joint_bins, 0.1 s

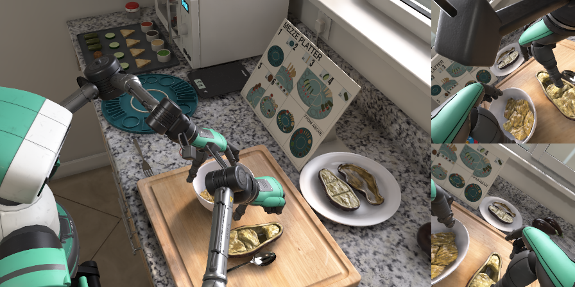R joints 109 51 -84 111 71 -73 62, 548 -109 145, 4 16 -99, 100 6 5, 72, tips 15 -12 123, 15 105 124, 6 44 75, -10 40 66, -21 39 59. L joints 111 30 -78 111 69 -97 77, 481 15 171, 0 0 -100, -100 0 0, 96, tips 15 12 123, 21 -106 124, 4 -106 125, -13 -107 122, -28 -104 102. Torso joints 220. Base. Camera 191 -708 973, 28 68 -67, 92 -38 0

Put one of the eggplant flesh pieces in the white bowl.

138 125 115 129 124 130 134 190 128 128 128 128 128 128 128 128 128 128 128 128 128 128 128 128 128 128 128 128 128 128 255 128 128 128 128 128 128 128 128 128 128 128 128 128 128 128 129 128 128 128
